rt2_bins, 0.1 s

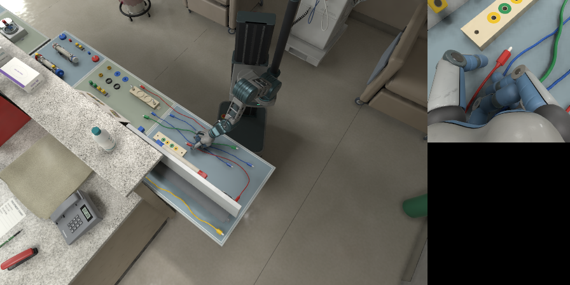R 472 -279 800, 18 -66 -73, -83 29 -47, 16, tips 0 -39 158, -16 0 125, 0 -4 145, 23 0 96. Base. Camera 1086 -28 2247, -40 -9 -91, -15 99 -3

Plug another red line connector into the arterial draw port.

0 128 128 125 128 128 128 253 128 128 128 128 128 128 128 128 128 128 128 128 128 128 128
